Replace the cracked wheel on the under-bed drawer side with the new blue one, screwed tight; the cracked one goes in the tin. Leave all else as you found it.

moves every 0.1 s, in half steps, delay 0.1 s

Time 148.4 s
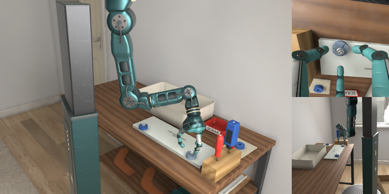C524 R555670505500600500471500596063t500461652i535520652m466520652e478621525

hold
R497520497
R497538497
R497540497
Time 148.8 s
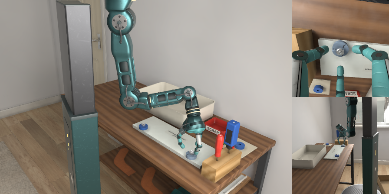C524 R555671505501600500471500596063t500461652i535520652m466520652e478621525

R497532497
R497526497
R497520499
R497512499
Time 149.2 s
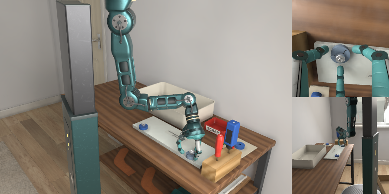C524 R555679505500600500471500596063t500461652i535520652m466520652e478621525

hold
hold
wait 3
R496502495
R496504495
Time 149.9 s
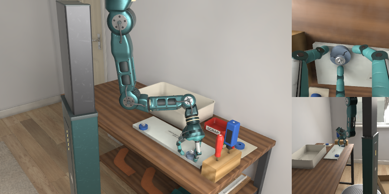C524 R555680505501600500471500596063t500461652i535520652m466520652e478621525

hold
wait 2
Rt500505500i496498500m504498500
hold
Rt500505500i496498500m504498500
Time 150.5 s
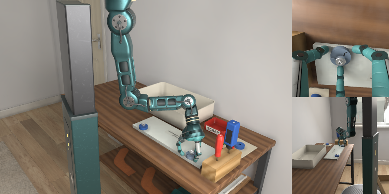C524 R555680504501600500471500596061t500461652i534520652m466520652e478621525

Rt500505500i496498500m504498500
Rt500505500i496498500m504498500
Rt500505500i496498500m504498500
Rt500505500i496498500m504498500
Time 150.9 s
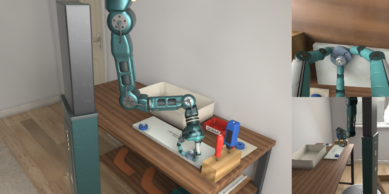C524 R555680504501600500471500596049t500468652i529517652m471517652e478621525

Rt500501500i500500501m501500500
Rt500505498i494496498m506496498
Rt500510496i487493495m513493495
Rt500514495i483490493m517490493
hold
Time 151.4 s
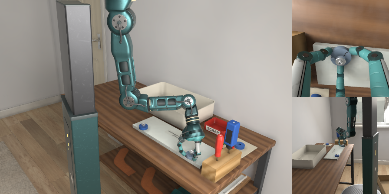C524 R555680504501600500471500596045t500470652i527516652m473515652e478621525

R496498499
R496492499
R497486497
R497478497
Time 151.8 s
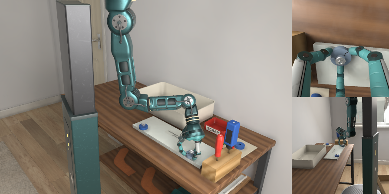C524 R555679504501600500471501596043t500471652i527515652m474515652e477621525

R496474508
R498472526
R499478545
R499490558
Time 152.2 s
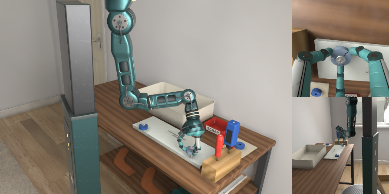C524 R555674507501600500471501596043t500471652i527515652m474515652e477621525

R499502564501502502500
R501508563
R501514552
R499522534502500499500
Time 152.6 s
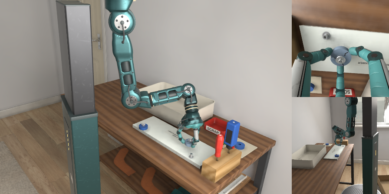C524 R555673521500600499472501596043t500471652i527515652m474515652e479621527

R498528518
R496528506
R496524499
R497518497
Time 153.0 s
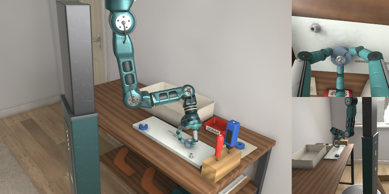C524 R555678526500600500472500596043t500471652i527515652m474515652e480621528

R497512497
hold
hold
hold
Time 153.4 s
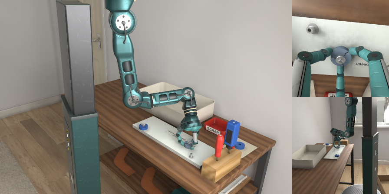C524 R555680526500600500472500596043t500471652i527515652m474515652e479621528

Rt500506498i492495497m508495497
Rt500501500i499500500m501500500
R497500497t500499500i501500500m499500500
R497498497t500498500i501501500m499501500
R497496499t500498500i502501500m498501500
R497494499t500498500i502501500m498501500
R497488499t500493500i506503500m494503500
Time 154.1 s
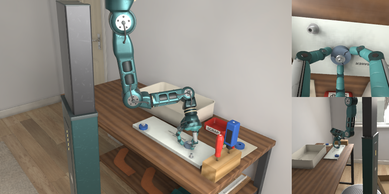C524 R555680526500600500472500596049t500468653i529517652m471517652e479621528

R495478498t500493500i505503500
R495470498
R501458497500498500500
R521432499500484500500t500499500
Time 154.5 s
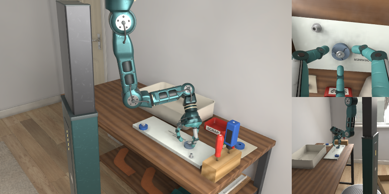C524 R555674526500600500472500596061t500461653i534520653m466519652e479621528

R545408501500468500500
R565402503500458500500
R577408503500456500500
R588420503500456500500
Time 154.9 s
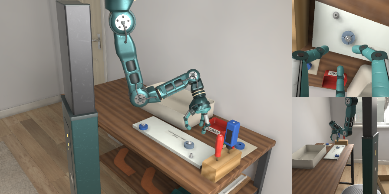C524 R566655527500600500450500587062t500461653i534520653m466520652e487619529

R597436505500456500500
R609460505500456500500
R616480506500458500500
R621486507501460497500
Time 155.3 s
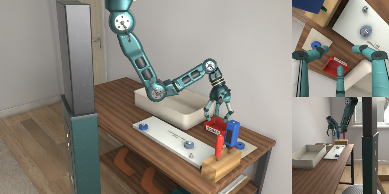C524 R589643528499600500425500566062t500460653i534520653m466520652e507612530

R623484506502460493500
R616480506501462489500
R608474505500466487500
R580470504500478487500
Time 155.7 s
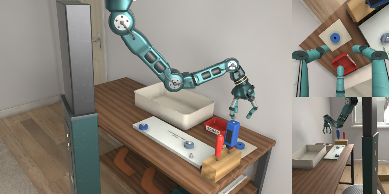C524 R615641530501600500409501542062t500460653i534520652m466520652e526599530

R537472502
hold
R508464499501500485500
hold
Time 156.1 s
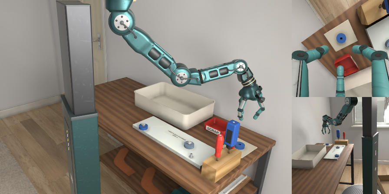C524 R621643530500600500406500535062t500460653i534520652m466520652e532593530

hold
R518458498
R516470499e540466512
R516484499e540482512
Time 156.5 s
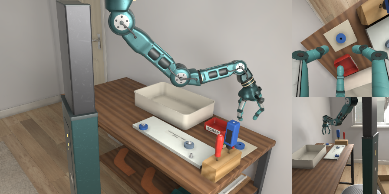C524 R620644530500600500406500535062t500460653i534520652m466520652e532593530

R515498499e540492512
R515506499502500487500e540492512
R515506499e540494512
R514504497e538496512
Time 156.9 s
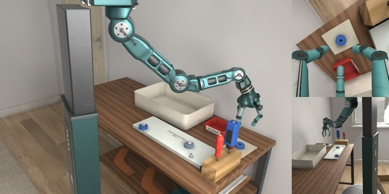C524 R620653530499600500406499535062t500460653i534520652m466520652e532600530

R515498499e538494512
R515496499e538492512
R515496499e540490512
R514494497e540490512
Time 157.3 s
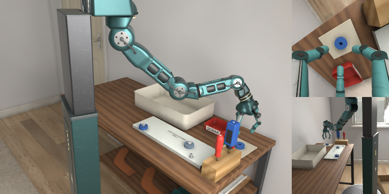C524 R620662530500600500406499535062t500460653i534520652m466520652e532609530

R514494497e540490512
R514496497500502487500e540490512
R515500499e540492512
R513498500e538494512
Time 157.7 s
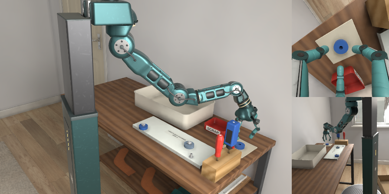C524 R620671530499600500406500535062t500460653i534520652m466520652e532619530

R513488500e537494510
R513474500
hold
R512460498502500487500
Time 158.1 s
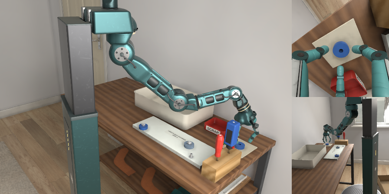C524 R620674530499600500406499535062t500460653i534520652m466520652e533624530

R512464498
hold
hold
R510480499
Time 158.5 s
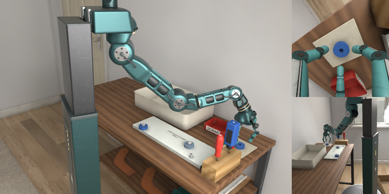C524 R620674530500600500406500535062t500460653i534520652m466520652e532623530

R506496500
R506500500
R513492500
R515484499
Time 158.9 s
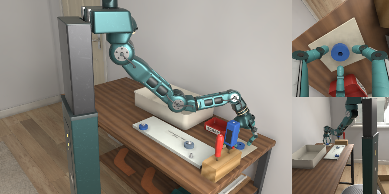C524 R619680531500600500406500535062t500460653i534520652m466520652e531625530

R516478499501500485500
R516470499
hold
hold
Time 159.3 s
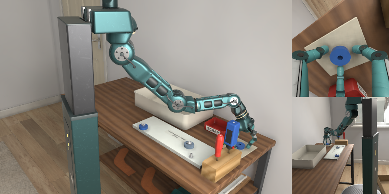C524 R619684531500600500406500535062t500460653i534520652m466520652e531625530

hold
hold
hold
R519454500
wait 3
Rt500505500i496498500m504498500
hold
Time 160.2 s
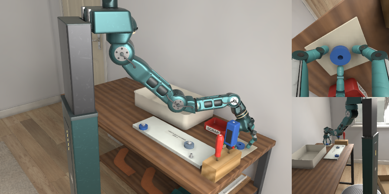C524 R619684531499600500406499535062t500461653i534520652m466520652e531625530

Rt500505500i496498500m504498500
Rt500505500i496498500m504498500
Rt500505500i496498500m504498500
Rt500505500i496498500m504498500
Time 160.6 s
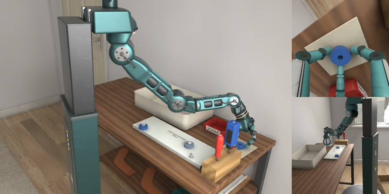C524 R619684531500600500406499535050t500467653i530517652m471517652e531625530

Rt500501500i496498500m504498500
Rt500503499i497498499m503498499
Rt500508497i490494496m509495496
Rt500513495i484491494m515491494
R518454498t500514495i483490493m516491493
R516450499
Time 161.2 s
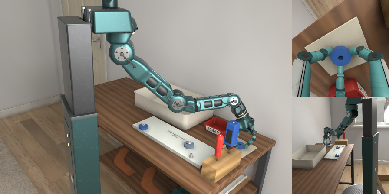C524 R619684531500600500406499535045t500470652i527516652m473515652e531625530

R516442499
R515438499
R499436503498506488500
R465438510492512488500
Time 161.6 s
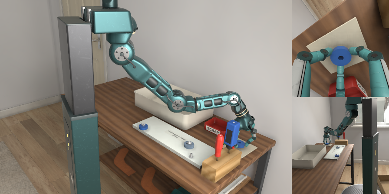C524 R619681531500600500406500535044t500471652i527516652m474515652e531625530

R439440515485518488500
R414450515484520491500
R395460513487518492500
R385468497494518494500
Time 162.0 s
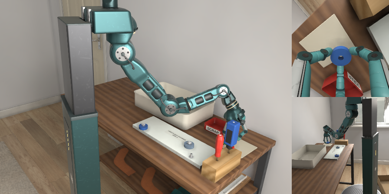C524 R606673533502600491411506544044t500471652i527516652m474515652e521634534

R383474479499518498500
R384484458503516503500
R387494444506514506500
R393498435509510507500
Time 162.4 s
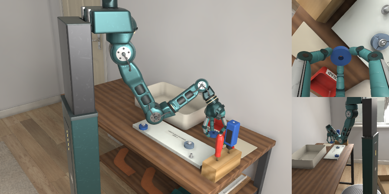C524 R582668530504599489417510555044t500471652i527516652m474515652e504645533

R397502436509506507500
R411510444510506505500
R431518454513506502500
R459516472511506501500
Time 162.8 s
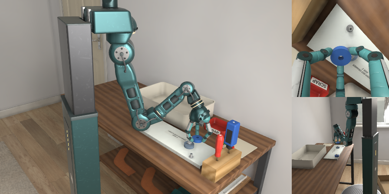C524 R561668518500600496420503560044t500471652i527516652m474515652e489650527

R483510487
hold
hold
hold
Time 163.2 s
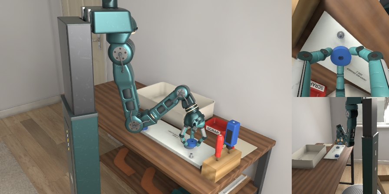C524 R556670515500600500422500562044t500471652i527516652m474515652e484651525

hold
hold
R496502495
hold
hold
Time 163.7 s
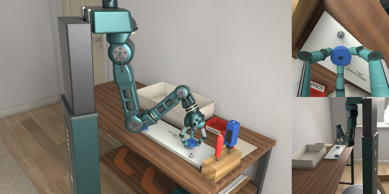C524 R556670515500600500422500562044t500471652i527516652m474515652e484651525

R494510477
R491518456
R491520455
R492516465
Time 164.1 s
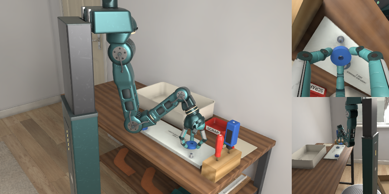C524 R556671510500600500422500562044t500471652i527516652m474515652e483651524

R493514475
R493514481
R496514489
R498512494
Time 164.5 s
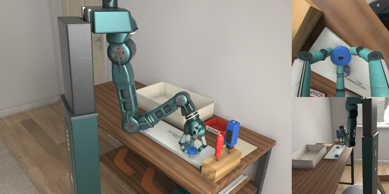C524 R555674505500600500422500562044t500471652i527516652m474515652e481652523

R497508497
hold
hold
R497502497
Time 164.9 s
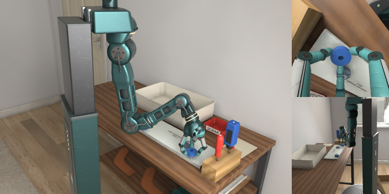C524 R555676505500600500422500562044t500471652i527516652m474515652e480652524

hold
R497506497
R497508497
R497508499
hold
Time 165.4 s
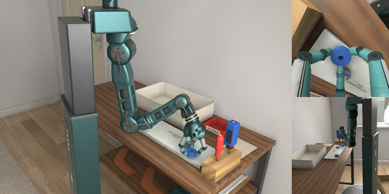C524 R555676505500600500422500562044t500471652i527516652m474515652e479652524

hold
R497502497
R496502495
hold
R498502494
Rt500512496i483490493m516492494
